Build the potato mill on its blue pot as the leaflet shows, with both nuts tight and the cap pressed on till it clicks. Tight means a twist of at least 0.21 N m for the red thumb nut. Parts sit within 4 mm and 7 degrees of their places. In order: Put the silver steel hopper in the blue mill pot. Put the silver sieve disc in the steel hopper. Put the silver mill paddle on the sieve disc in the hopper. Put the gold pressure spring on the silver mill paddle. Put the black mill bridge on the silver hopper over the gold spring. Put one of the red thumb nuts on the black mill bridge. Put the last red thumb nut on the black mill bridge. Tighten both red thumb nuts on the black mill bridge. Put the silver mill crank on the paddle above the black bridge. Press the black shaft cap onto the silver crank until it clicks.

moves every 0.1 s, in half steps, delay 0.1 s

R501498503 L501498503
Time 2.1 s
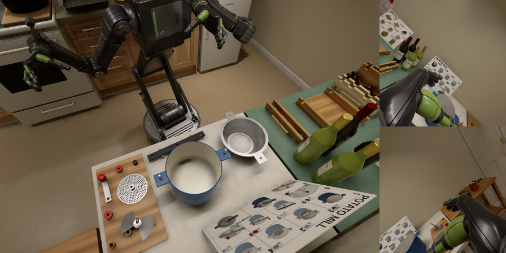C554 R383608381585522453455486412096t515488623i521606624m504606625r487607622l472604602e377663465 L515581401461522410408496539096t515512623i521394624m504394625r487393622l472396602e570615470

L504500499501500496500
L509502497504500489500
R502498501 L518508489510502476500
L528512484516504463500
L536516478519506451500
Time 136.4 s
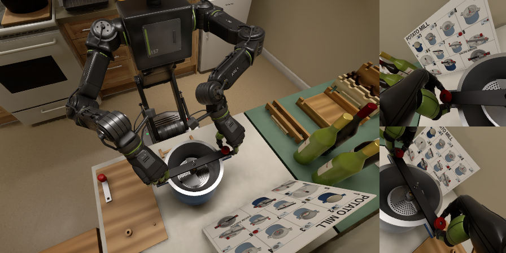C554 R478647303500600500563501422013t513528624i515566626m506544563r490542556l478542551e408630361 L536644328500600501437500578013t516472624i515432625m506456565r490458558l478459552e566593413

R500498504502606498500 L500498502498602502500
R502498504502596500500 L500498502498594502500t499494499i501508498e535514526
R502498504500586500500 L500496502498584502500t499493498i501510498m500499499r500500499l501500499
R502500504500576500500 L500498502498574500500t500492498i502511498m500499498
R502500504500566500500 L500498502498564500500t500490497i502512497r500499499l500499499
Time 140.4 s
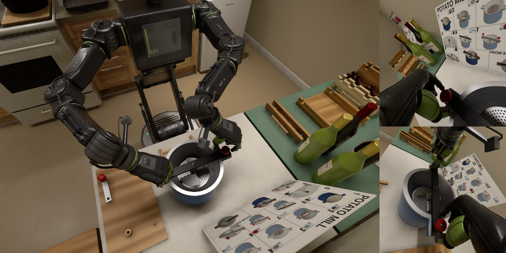C554 R479647304500600501600500491021t515521624i515572626m506543574r490540566l478539559e404608357 L535644328500600500400500509022t515479624i515427625m507456574r490460566l478461560e541596402

Rt500499500i500493500 Lt500496500i500504500
Rt500499500i500493500 Lt500497500i500504500
Ri500493500 Lt500497500i500504500
Rt500501500i500496499 Lt500497500i500499500
Rt500506499i501493498 Lt500496500i500499500
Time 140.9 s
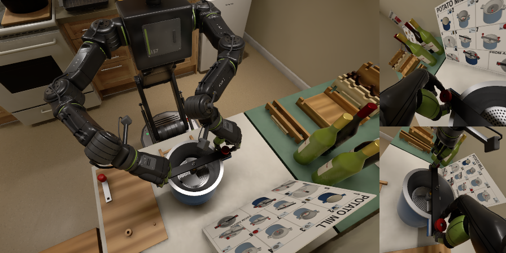C554 R479647303500600501600500491017t515522625i515563626m506543574r490540566l478539559e404608356 L535644328500600501400500509014t515473624i515432625m507456574r490460566l478461560e541596402

Rt501511498i502490497m500500497r500500497l501501498 Lt500497499i500505499
L502498504t501493498i501510498m500500497r500499498l501500498
Rt501511498i502488497m500500497r500500497l501501497 Lt501489497i502514497r500500497
R500498502500524500500m500500497r500500497 L502498504498522500500m500500497r500500497l501500497e525492507
R500498502500558500500i501488496m500500497l500500498 L502498502498556500500t501488497m500500497r500500497
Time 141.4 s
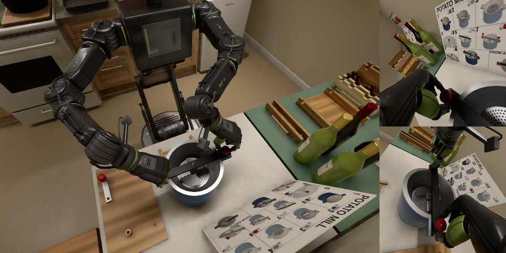C554 R479647303500600501599500489014t515523624i516562626m506544571r490540562l479540556e402608357 L535644328500600500401500511012t515472624i515434625m507456572r490460564l479461558e544595402

R498498504500580502500t501511498m500500497r500500497l500500498 L502496502500580502500m500500497r500500497l501500497
R498498504500584500500t502512497i502487495m500500497l500500498 L500498502500586502500m500500497r500500497e578492536
R498500502500586500500t502513497i502485495m500500497r500501497l500501498 L500498502498584502500m500500497r500500497l500500498
R498498504500590500500m500500497l500501498 L500496502500586502500m500500497r500499497l500500498
R498498504500594500500m500500497r500501498l500501498 L498498502500592500500
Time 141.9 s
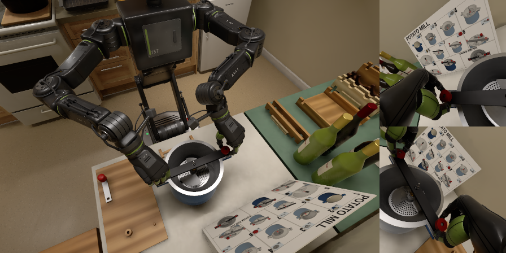C554 R478647303500600500566500425013t514525624i515564626m506544566r490541558l478541553e396605358 L536644328500600500434500575012t515471624i515434625m507456567r490460559l479461554e565594412

R498500504500596500500t502511498m500501498r500501498 L498498502498596500500m500500497r499499498l500499498e554514539
R497498506500592500500 L498496502498592502500e542508535
R497498506502588500500 L498496502500586502500
R495500505502586502500r500501499l500501499e578492487 L498496502498584502500m500499499r500499499l500499499
R497500508502584502500 L496498502498580502500
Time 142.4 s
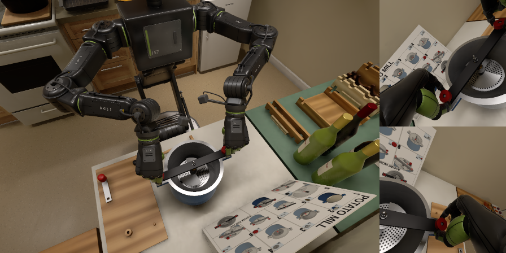C554 R478647303501600500488500401013t515526624i515564626m507545563r490542556l478541551e410604355 L536644328500600501512499599012t515471624i515434625m507456564r490459557l479460552e575598420

R497500508502582502500 L498498504498580500500
R499500508502582500500 L495498505500582500500r500498499l500499500
R499502510502584500500e590490503 L496500504500584500500
R501502510502578502500t500507498i502488497e586478508 L495500505500578500500t501492498i501509498r500499500
R501500510502546502500t500502499i501497499e556484507 L495498507500548500500t500497500i500502500r500501500l500501500
